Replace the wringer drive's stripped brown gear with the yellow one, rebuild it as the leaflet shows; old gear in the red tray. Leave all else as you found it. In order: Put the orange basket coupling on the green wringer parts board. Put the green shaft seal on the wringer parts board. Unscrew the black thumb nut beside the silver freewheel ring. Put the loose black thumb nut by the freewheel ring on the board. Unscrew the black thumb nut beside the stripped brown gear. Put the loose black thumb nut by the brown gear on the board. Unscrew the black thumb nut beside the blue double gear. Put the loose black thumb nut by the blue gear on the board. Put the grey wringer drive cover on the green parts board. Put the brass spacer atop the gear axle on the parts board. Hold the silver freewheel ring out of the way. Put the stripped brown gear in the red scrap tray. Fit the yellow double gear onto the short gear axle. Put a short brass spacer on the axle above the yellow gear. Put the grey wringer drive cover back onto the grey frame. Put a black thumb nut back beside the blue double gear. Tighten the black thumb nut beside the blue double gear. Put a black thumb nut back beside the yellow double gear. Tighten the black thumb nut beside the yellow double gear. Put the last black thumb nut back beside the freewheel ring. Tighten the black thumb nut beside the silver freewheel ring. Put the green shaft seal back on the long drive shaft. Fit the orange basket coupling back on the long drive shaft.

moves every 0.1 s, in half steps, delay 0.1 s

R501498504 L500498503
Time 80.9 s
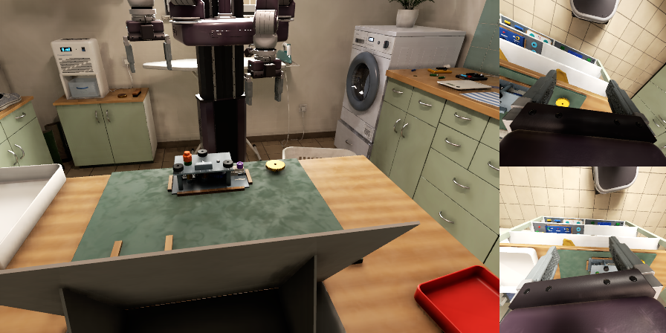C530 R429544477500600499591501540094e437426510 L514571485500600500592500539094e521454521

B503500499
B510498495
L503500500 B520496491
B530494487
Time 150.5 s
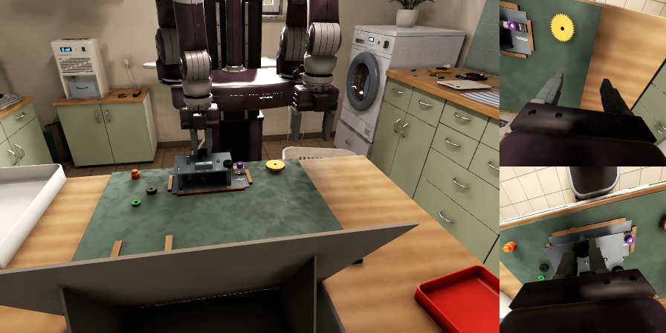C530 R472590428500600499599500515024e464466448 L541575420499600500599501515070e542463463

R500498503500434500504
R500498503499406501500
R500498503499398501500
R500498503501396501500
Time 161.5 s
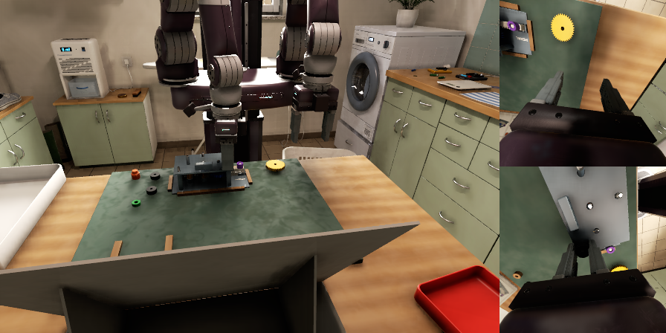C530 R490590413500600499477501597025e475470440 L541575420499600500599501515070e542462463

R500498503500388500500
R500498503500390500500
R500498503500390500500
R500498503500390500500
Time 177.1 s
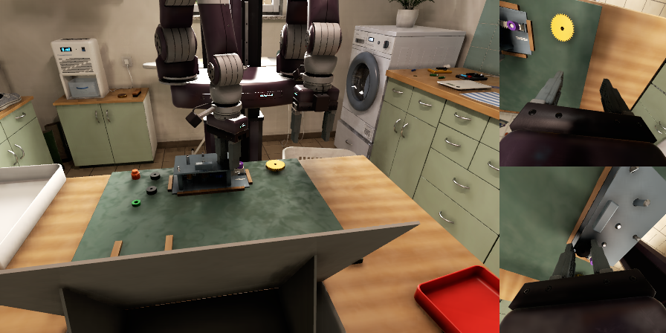C530 R490590413500600500430500572031e474470441 L542575420499600500599501515070e542463463

R500498503500604500500
R499498501500604500500
R499498501500604500500
R499500501500604500500
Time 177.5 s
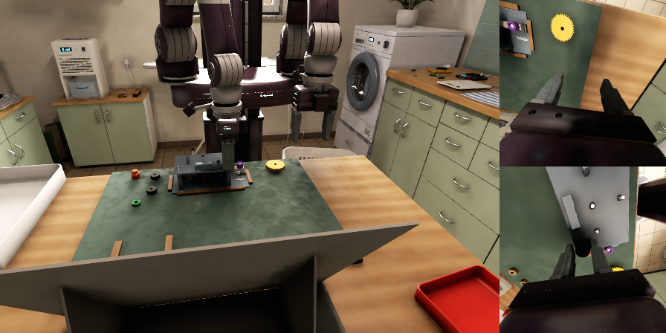C530 R490589413500600500500500600031e474470441 L542575420499600500599501515070e542463463

R500500503500604500500
R500498503500604500500
R501498501500604500500
R499498501500598500500
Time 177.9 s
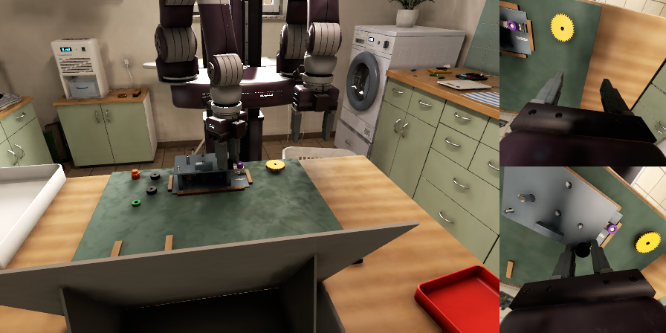C530 R490590413500600500577500564031e474470441 L542575420499600500599501515070e542463463

R499498501500562500500
R499498501500522500500
hold
R500500503500498500488
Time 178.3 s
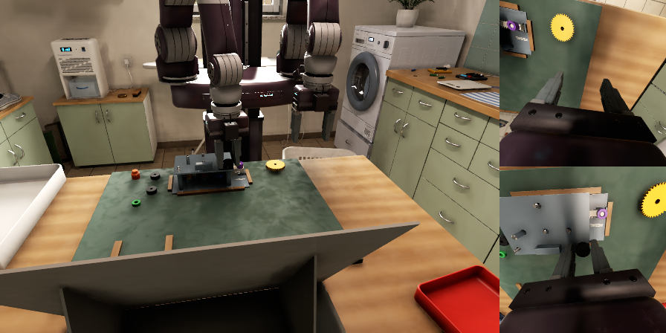C530 R490589413500600500595500531031e474470441 L542575420499600500599501515070e542463463

hold
hold
hold
R500498503500494500500
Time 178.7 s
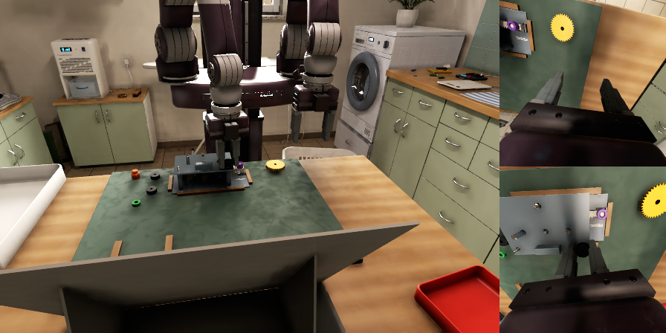C530 R490590413500600500595500532025e474470441 L541575420499600500599501515070e542463463

R500498503500458500493
R500498503500418500504
R499498501500398500500
R499498501500396500500
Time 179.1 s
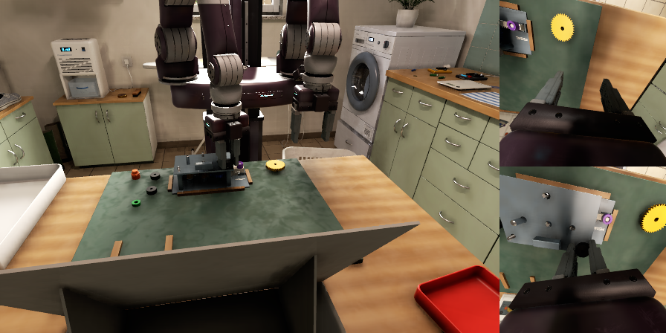C530 R490590413500600500581500559025e474470441 L541575419499600500599501515070e542463463

R500498503500396500500
R500498503500396500500
R499498501500396500500
R499498501501396499500
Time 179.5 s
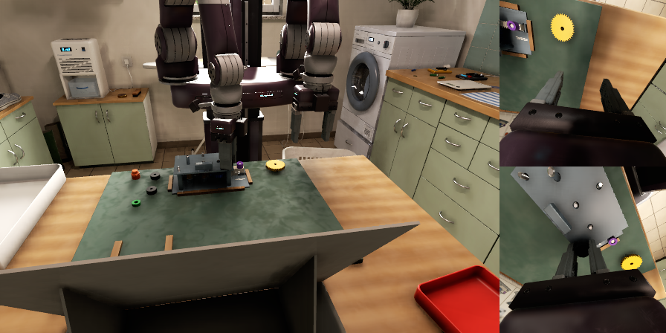C530 R490590413500600500516501599025e474470441 L541575420499600500599501515070e542463463

R499498501501394499500
R500498503500396500500
R500498503500396500500
R499498501500396500500
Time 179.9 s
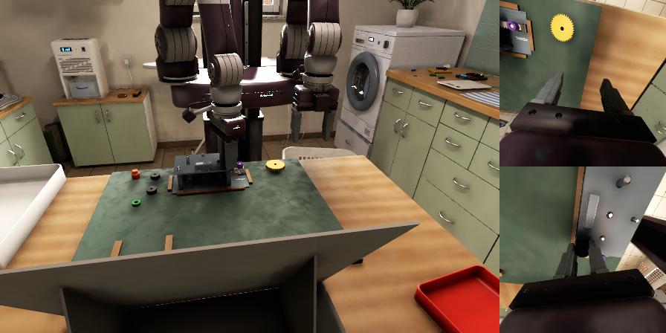C530 R490590413500600499442500581025e474470442 L542575420499600500599501515070e542463463

R499498501500396500500
R500498503500396500500
R500498503500394500500
R499498501501402499500
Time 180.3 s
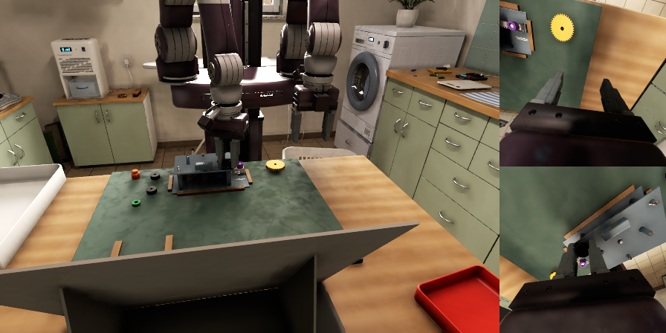C530 R490589413500600499401500517025e474470442 L542575420499600500599501515070e542463463

R499494501501440499500
R500492500500478500500
R500494503
R500496503
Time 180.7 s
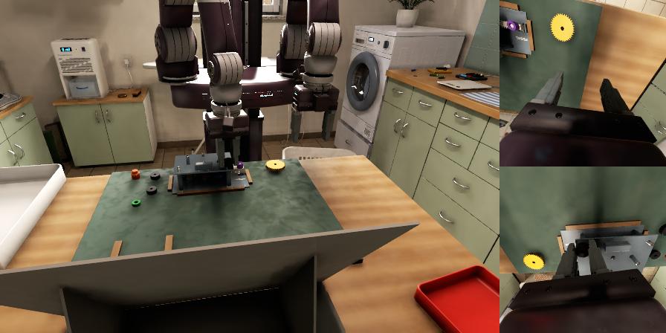C530 R490589413500600500405500470025e474470442 L542575420499600500599501515070e542463463

hold
hold
R496480498500518500490
R486464494500534500500
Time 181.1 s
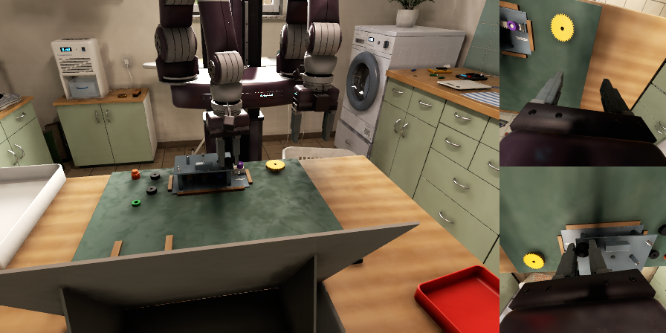C530 R490587413500600500403500475025e473469443 L542575419499600500599501515070e542463463

R460472479500538500500
R431488462500538500500
R414498448500540500500
R407504444499540501500
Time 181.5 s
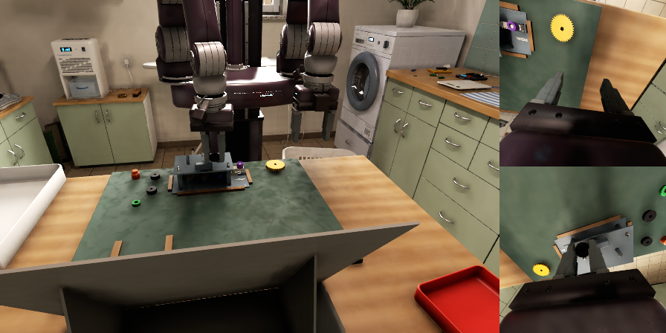C530 R480583407501600500400501500025e467467442 L542575420499600500599501515070e542463463

R408514445499540501500
R411528448499542501500
R418548453498542504500
R427564458498540504500
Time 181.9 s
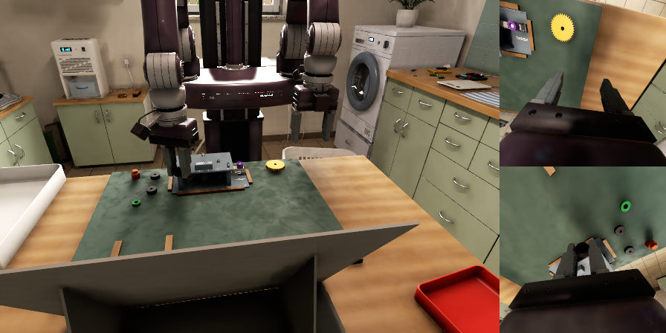C530 R460588395501600500405501530025e456471434 L541575420499600500599501515070e542463463

R444570467499534501500
R457566476499526501500
R477546489497514503500
R493526498
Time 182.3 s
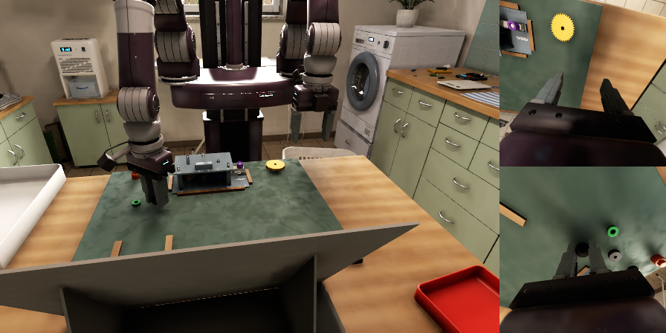C530 R449603388500600500414500552025e449485422 L541575419499600500599501515070e542463463

R500514503
R503506503
R501502501
hold
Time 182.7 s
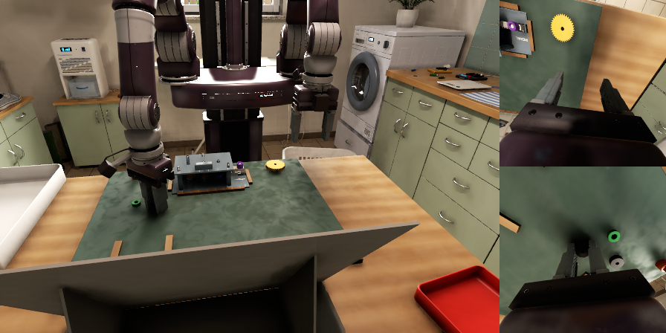C530 R449605388500600499414500552025e449486421 L541575420499600500599501515070e542463463

hold
hold
R500500503500500500510
hold
hold
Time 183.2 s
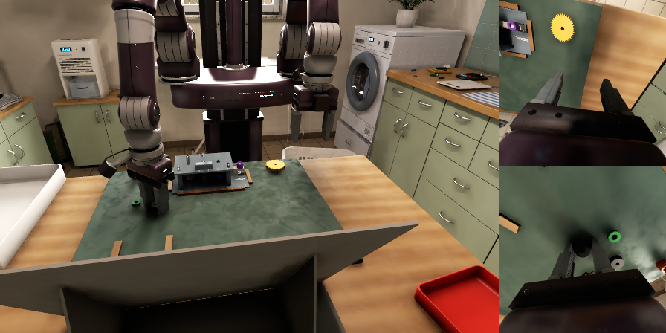C530 R449605388500600500414500552035e449486421 L541575420499600500599501515070e542463463

R501498501
R501488501500508500500
R501472501500522500500
R504456504500532500500
R509448510500536500500
